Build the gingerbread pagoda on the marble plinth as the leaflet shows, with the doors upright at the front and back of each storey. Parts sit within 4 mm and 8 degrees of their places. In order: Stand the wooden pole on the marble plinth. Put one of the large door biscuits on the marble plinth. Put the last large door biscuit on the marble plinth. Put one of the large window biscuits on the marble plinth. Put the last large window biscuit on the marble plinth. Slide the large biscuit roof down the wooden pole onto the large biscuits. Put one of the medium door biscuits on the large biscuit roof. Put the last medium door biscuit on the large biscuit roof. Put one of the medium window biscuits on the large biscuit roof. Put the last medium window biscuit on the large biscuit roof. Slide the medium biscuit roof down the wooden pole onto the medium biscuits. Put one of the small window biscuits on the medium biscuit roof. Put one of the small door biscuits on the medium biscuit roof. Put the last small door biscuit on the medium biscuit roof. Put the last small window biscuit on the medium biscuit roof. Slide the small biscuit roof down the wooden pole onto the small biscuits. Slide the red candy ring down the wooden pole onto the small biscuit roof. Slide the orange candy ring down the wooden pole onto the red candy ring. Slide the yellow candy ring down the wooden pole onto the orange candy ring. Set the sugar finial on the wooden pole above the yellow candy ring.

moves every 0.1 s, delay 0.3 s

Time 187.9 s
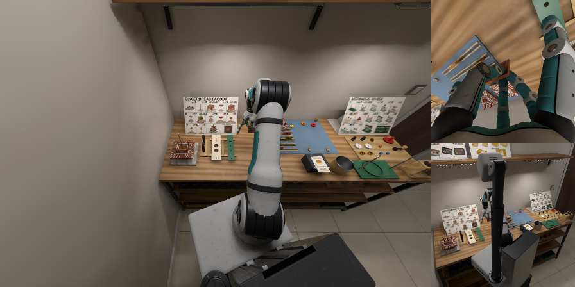C552 R550684425513599492498509600004t500491646i590471645m506508646r494508647l411471645e533569344

R437505506500492501500
R437506507500492500500
R437506507501492500500
R437507508501492501500
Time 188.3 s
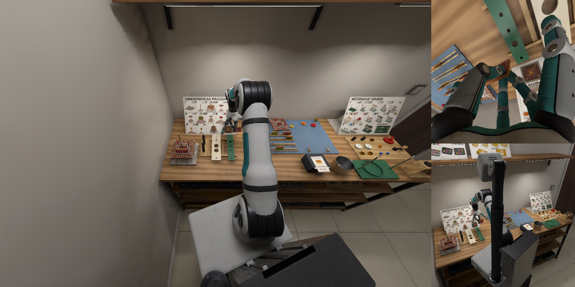C552 R526686427514599492489509599004t500491646i590471645m506508646r494508647l411471645e524571345

R437507508500493501500
R438507507500494500500
R440506506500495500500
R442505503501496500500
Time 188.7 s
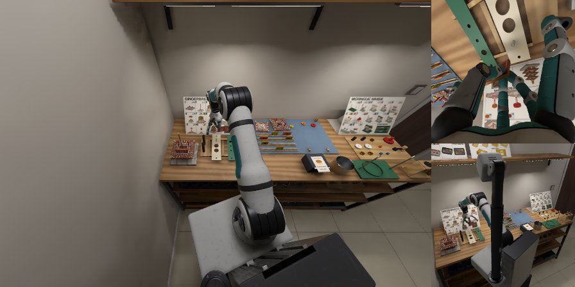C552 R495689431515599494476509597004t500491646i590471645m506508646r494508647l411471645e508581348

R445504499501497500500i499501500m490488491r511484487
R448502495500499500500
R451500492500502500500
R454499487501504500500
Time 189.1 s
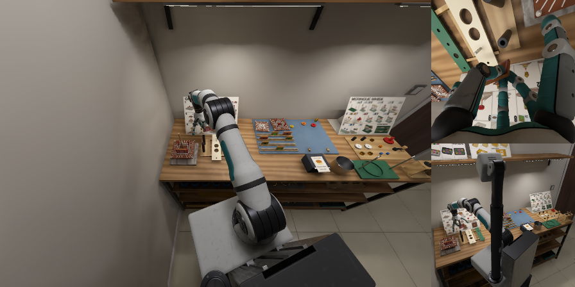C553 R469692433516599496470509595004t500491646i590471645m506508646r494508647l411471645e495593349

R458497482501506500500
R465494478501507499500
R471492475500509499500
R477491473500510499500
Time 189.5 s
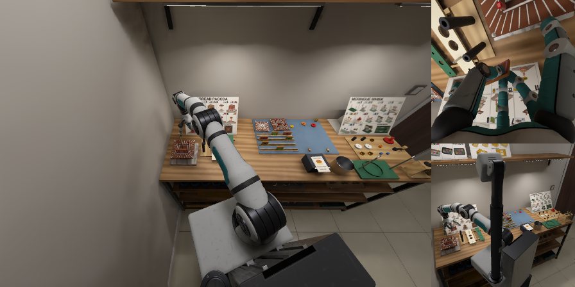C553 R448693429517598495473509596004t500491646i589471645m506508646r494508647l411471645e486601347

R483490471501511499500
R489490471501511498500
R492490472501510498500
R496492479500508499500
